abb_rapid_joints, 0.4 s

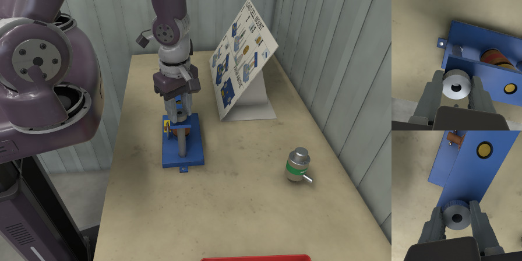R joints -20 34 7 137 -122 -1 34, 313 -94 175, 2 2 -100, 95 30 3, 34. L joints -23 22 34 107 -1 17 11, 360 63 174, 0 0 -100, -22 -98 0, 35. Torso joints 835. Base. Camera 158 -638 618, 25 70 -67, 93 -36 -2
T_ROB_R: MoveAbsJ [-20.2,33.8,7.1,137.2,-121.8,-0.5,34.4], vmax, fine, tool0;
T_ROB_R: g_MoveTo 34.3;
T_ROB_L: MoveAbsJ [-23.0,21.8,34.1,106.9,-0.6,17.1,11.1], vmax, fine, tool0;
T_ROB_L: g_MoveTo 35.1;
Set_torso [835.2];
Set_base [0.0,0.0,0.0];

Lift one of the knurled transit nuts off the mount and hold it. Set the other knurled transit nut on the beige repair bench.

T_ROB_R: MoveAbsJ [-20.6,35.7,2.8,139.9,-137.4,0.0,14.5], vmax, fine, tool0;
T_ROB_R: g_MoveTo 24.5;
T_ROB_L: MoveAbsJ [-23.0,21.3,34.1,107.1,-0.3,17.6,47.0], vmax, fine, tool0;
T_ROB_L: g_MoveTo 25.4;
Set_base [0.1,0.1,0.0];
